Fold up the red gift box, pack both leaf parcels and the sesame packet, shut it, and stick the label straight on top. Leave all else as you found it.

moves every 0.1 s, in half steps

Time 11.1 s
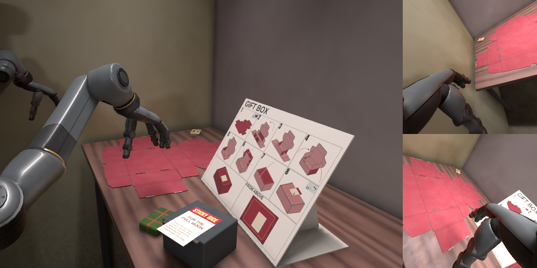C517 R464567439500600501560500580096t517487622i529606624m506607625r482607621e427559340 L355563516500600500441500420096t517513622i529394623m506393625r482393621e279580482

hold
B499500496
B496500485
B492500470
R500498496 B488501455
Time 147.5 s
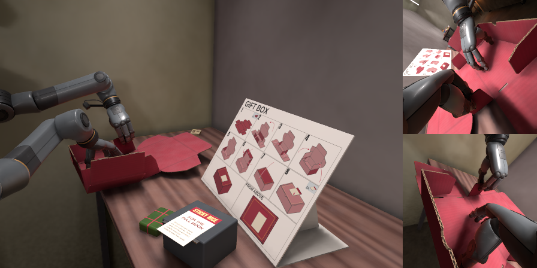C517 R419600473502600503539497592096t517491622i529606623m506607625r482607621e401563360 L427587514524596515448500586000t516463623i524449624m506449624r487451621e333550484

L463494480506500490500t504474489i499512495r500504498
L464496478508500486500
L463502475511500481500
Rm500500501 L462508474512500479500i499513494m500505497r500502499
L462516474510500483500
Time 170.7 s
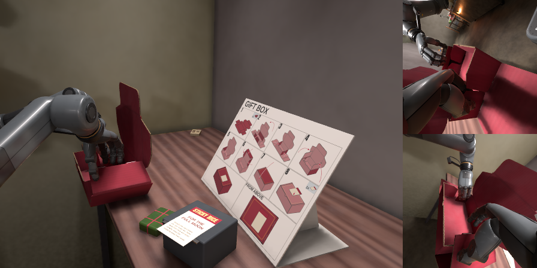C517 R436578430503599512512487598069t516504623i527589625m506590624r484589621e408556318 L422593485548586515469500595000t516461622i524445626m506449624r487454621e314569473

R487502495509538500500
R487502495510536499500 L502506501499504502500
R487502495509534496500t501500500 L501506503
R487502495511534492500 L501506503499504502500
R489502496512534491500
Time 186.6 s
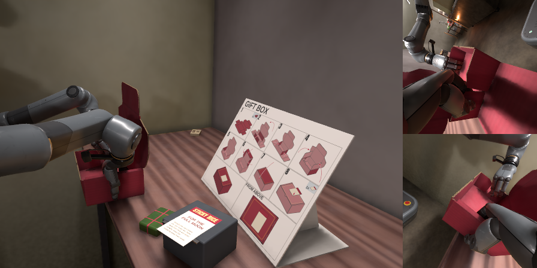C517 R443600432502600496452504588003t516539621i525558624m506559624r486558620e424534332 L422593487549587512476500597000t515461623i524446625m506450624r488454619e316567475

R503500499519502511500
R502500501512502507500
R502498501505500503500
R501498503
hold
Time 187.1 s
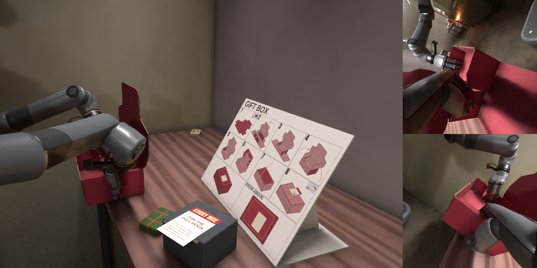C517 R443600431497600505452494588003t516540621i525559624m506559624r486559621e422537330 L422593487549587512476500597000t515461623i524446625m506450624r488454619e316567475

hold
R500502504493500496500
R499506506486500492500
R499510506483502490500
R499514506483502490500
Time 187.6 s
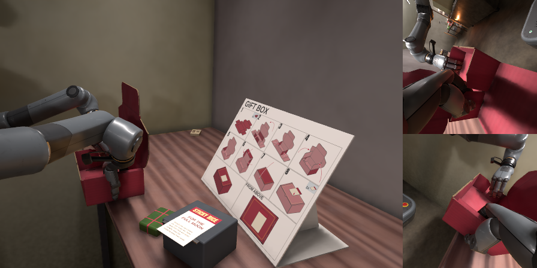C517 R443600432502600496453505588003t516539621i525559624m506559624r486559620e423535332 L422593487549587512476500597000t515462623i524446625m506450624r488454619e316567475

R497518505481500489500
R498520503483500490500
R501522503487500495500t506533482i498480491m500490495
hold
hold
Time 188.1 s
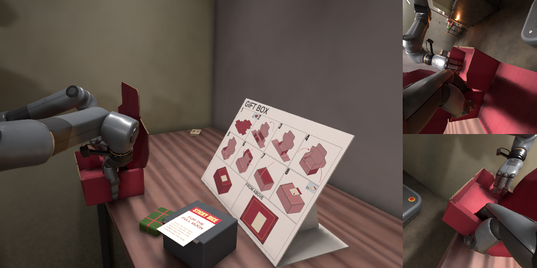C517 R442600432507599487453515587003t516537622i524557623m506557623r486557620e424533336 L422593487549586512476500597000t515462623i524446625m506450624r488454619e316567475

hold
R501510498498500499500t503519492i499490496m500496498r500498500
R501502498500500500500t500501500i500500501m500500501r500501500
R500496500502500501500t500499500i500501500m500501500
R499492502503500502500t500499500i500502500m500501500r500502500
R499490502507500504500t500499499i500502499m500502499r500502500
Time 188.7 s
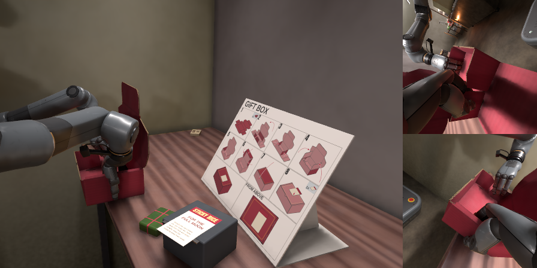C517 R442599432506599489453513587008t516534622i525559624m506559624r486558620e424533335 L422593487549587512476500597000t515461623i524446625m506450624r487454619e316568475

R499490502507500504500t500499499i500502499m500503499r500503500
R499490502505500503500t500491500i501510500m500510500r499509500
R499490502507502504500t501484501i502518501m500515501r499511501
R499492502507502504500t501477500i502526500m500519501r498517501
R498492499507500504500t501478501i502525500m500519501r498520501
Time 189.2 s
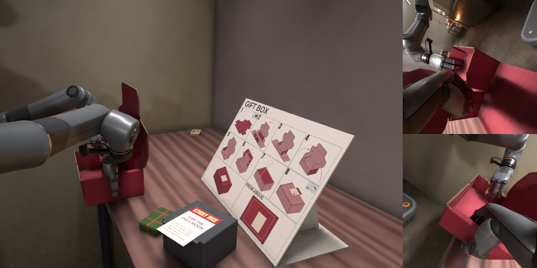C517 R442597433503600495453506588041t517519623i526577624m506574624r485571621e424533333 L422593487549587512476500597000t515461623i524446625m506449624r487453620e316567475

R496492491516506509500t500482500i502518500m500519500r498519500
R489492483521514512500t500484501i501512501m500518500r498525499e489502446
R480490478515524506500t500485499i501512500m500520499r498521499
R471484482505532503500t500486498i501511499m500516499r498518499
R464482487502536501500m500514499r499508500
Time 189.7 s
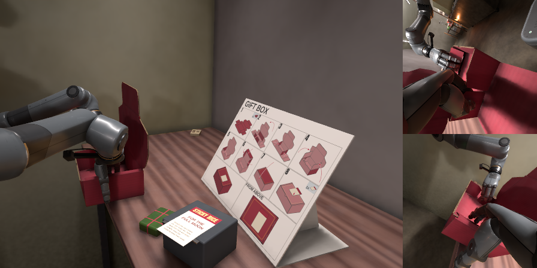C517 R437593429498600508469492595095t517492623i529603624m506604624r482604621e421532320 L422593486549587512476500597000t515461623i524446625m506449624r487453620e316567475

R465482490500536500500
R471486491501536503500m500501501
R478492495503536504500m500497501
R482494499504536505500m500496501r500498501
R484492500504536505500
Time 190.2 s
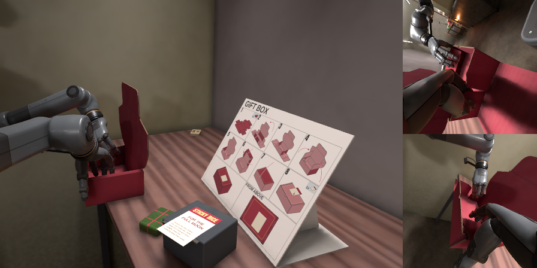C517 R430589428499599511502490599096t517487622i529606623m506608624r482608621e418533310 L422593487549587512476500597000t515461622i524446625m506449624r487453620e316567475

R484492500504536505500
R487494502504536505500
R489496503506536506500
R495494504506536506500r500498500
R501494507507536504500
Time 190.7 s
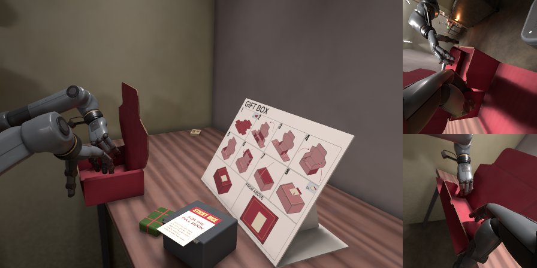C517 R426587428498599516535486592096t517487622i529606623m506608625r482607621e412542307 L422593487549587512476500597000t515461622i524446625m506449624r487453620e316567475

R506496510508536502500
R506496510508536502500
R508496511507534504500
R508498511509534505500
R509500509510534503500r500501500
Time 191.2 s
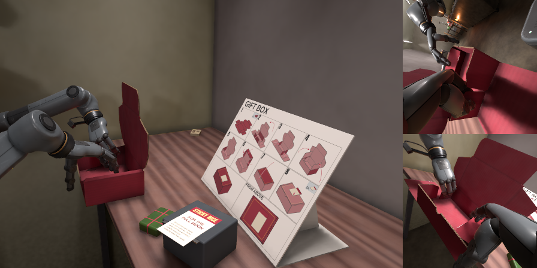C517 R427585431501597524564481574096t517487622i529606623m506608625r482606621e406554311 L422593487549587512476500597000t515461622i524446625m506449624r487453620e316567475

R506504506511534501500
R505508503512532500500
R503508499507520499500
R503506499502508501500r500497501
R503506499
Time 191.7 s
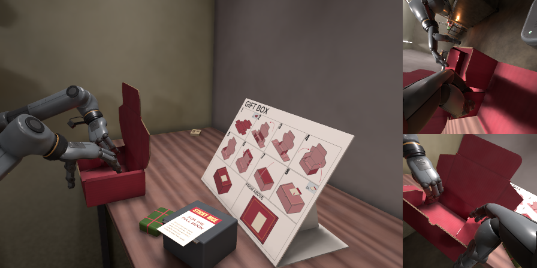C517 R428585433507595531578475558096t517487622i529606623m506607625r482610620e400562314 L422593486549587511477500597000t515461622i524446625m506449624r487452620e316567475

hold
Rr500496501
Rr500495501
hold
Rr501494502
Li499517492r500506497
hold
Rr501494502
Rr501493502
hold
hold
Rr501493502
Rr501492502
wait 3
R502508497498502503500r501492502
hold
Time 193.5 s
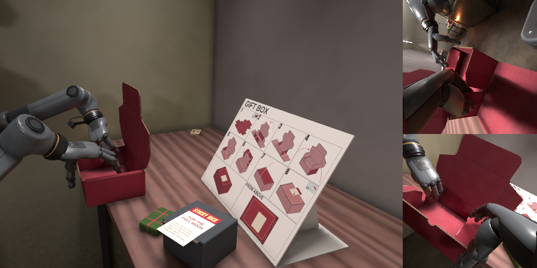C517 R428585433508595531578475557096t517487621i529606623m506607625r482608621e400562314 L422593486549587511477500597000t515461622i524446625m506449624r487452620e316567475

Lt502477490i499516493
Rr501492502
hold
hold
hold
Rr501491503
hold
hold
hold
hold
hold
Rr501492502
Lm500506497r501507496
hold
Rr501492501
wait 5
Rr501492502
hold
hold
R499508497
hold
hold
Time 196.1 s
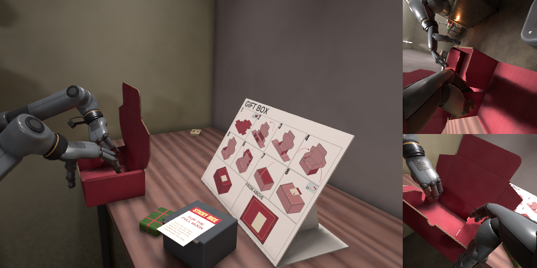C517 R428585433508595531578475557096t517487622i529606623m506607625r482607621e400562314 L422593486549587511477500597000t515461622i524446625m506449624r487453620e316567475

Rr501492503
hold
hold
hold
Rr501493502
hold
hold
Rr501493501
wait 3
R503508499t500511502i499492501m500496500r501493501
R506506501t500512502i499491501m500490500r501490500
R509504500i499492501m500488500r501488500 Lt503477491i499515494
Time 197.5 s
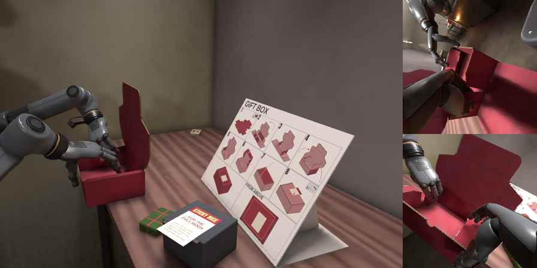C517 R429585433508595531578475557090t517495623i528599625m506604625r482605621e400562314 L422593486549587511477500597000t515461622i524446625m506449624r487453620e316567475

R509504500498500503500t500505500i499494500m500490500r501488500
R507504499t500511501i500493501m500499500
R507504499t501520501i499490501m500499500r501491501
R509504500t501522501i499491501
R508502502t501512500i500496500m500500501 L502506501500500500500
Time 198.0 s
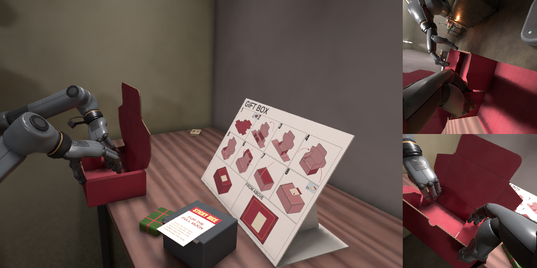C517 R430584433508595531578475557067t516507624i527586626m506595625r483599620e401561315 L422593486549587511477500597000t515461623i524446625m506449624r487453620e316567475

R510502503i500498500m500498500r501489501
R509502505t501504500r501489501e510492503
R505502503t501502500i500501500
Rt501502500
Rt501502500i500502499
Rt501501500i500502499m500501500
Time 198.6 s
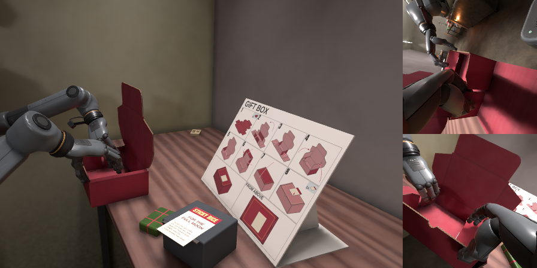C517 R432584434507595531578475557068t516506624i527587625m506594625r483594621e402560315 L422593486549586512477500597000t515461623i524446625m506449624r487453620e316567475

R501506503498498503500
R498508508494492503500t501501500i500502500
R495512513488484505500
R494514515484482507500
R495514513482482508500
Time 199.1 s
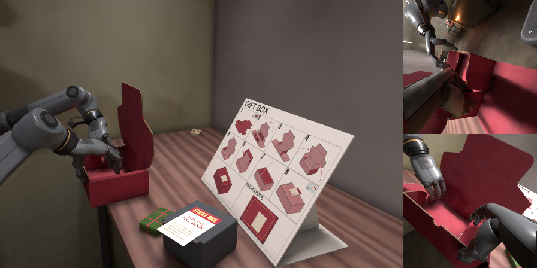C517 R431585436503597525573481566070t517506624i527589625m506595625r484589621e406557318 L422593486549586512477500597000t515461623i524446625m506449624r487453620e316567475

R496516511480484507500
R496516511480486507500
R498512508487490507500
hold
hold
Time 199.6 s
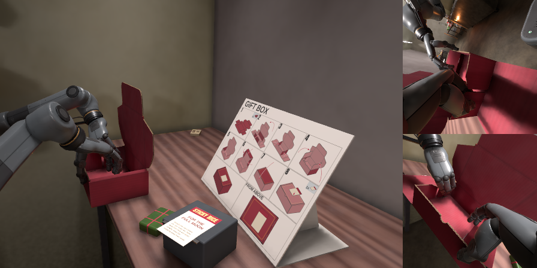C517 R429587438497599512566492574070t517506624i527589625m506595625r484589621e411554323 L422593486549586512477500597000t515461623i524446625m506449624r487453620e316567475

R493510484496486495500
R487516470492474489500
R487514465495466493500t500494500i500503500m500498500r500503500
R492510468497464498500i500504500m500499500r500502500
R498510471497464501500
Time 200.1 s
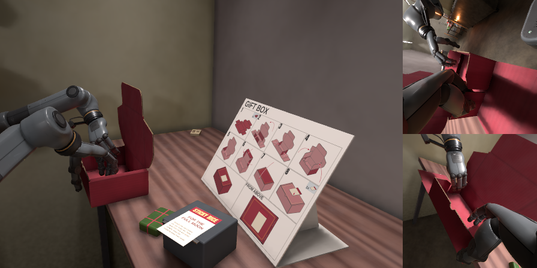C517 R427589432502600509547491588074t517502624i528592625m506594625r483596620e411549315 L422593486549586512477500597000t515461623i524446625m506449624r487452620e316567475

R497508476499464502500e512454466
R503506479499464502500r500496501
R510504483499464502500r500495501
R517504486499464502500r501494501
R522504489499464502500r501494501
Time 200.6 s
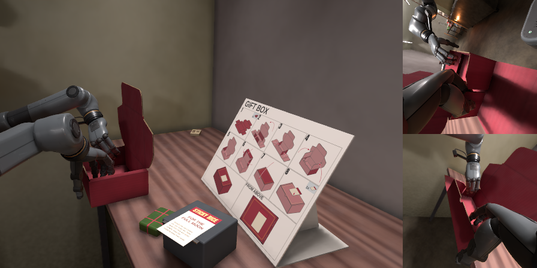C517 R429590426499600509515491598076t517500624i528593625m506594625r483596621e415537309 L422593486549586512477500597000t515461623i524446625m506449624r487453620e316567475

R525504491499464502500r501494501
R529504493499464502500 Lt503477490r501508495
R531504497499462502500r500496500
R532504500499462502500
R536504506500464500500
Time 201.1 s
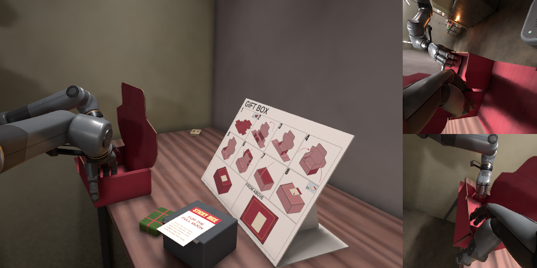C517 R436591425495600507481492598076t517500624i528593625m506594625r483591621e420531314 L422593486549586512477500597000t515461623i524446625m506449624r487453619e316567475

R538504510500464500500
R540506511500464500500
R537506511500468500500r500500501
R523504508500480500500r500501500
Rr500501500
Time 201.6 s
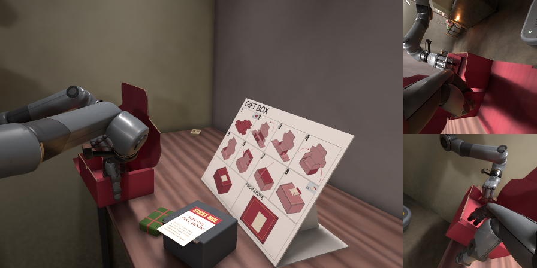C517 R445592427493600506453492588076t517500624i528593625m506594625r483592622e423533326 L422593486549586512477500597000t515461623i524446625m506449624r487453619e316567475

Rr500501500
R500500500500500500500r500501500
hold
R502502501
Rt500501500i500498500m500497500r500501500
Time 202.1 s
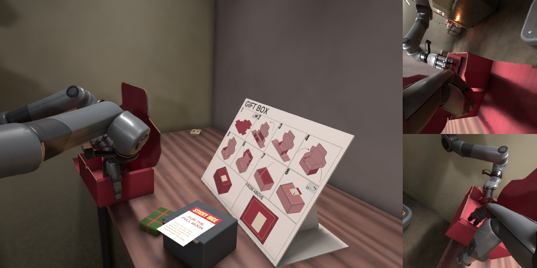C517 R445592427493600506453491588077t517500624i528593625m506594625r483593621e423533326 L422593486549586512477500597000t515461623i524446625m506449624r487453619e316567475

Rt500507500i499492500m500492500
R501502503498498499500t500511500i499489500m500499500
R503502504499496497500t500510500i499489500m500501500
R503502504499496497500t500510500i500502500
R503504502t500509500
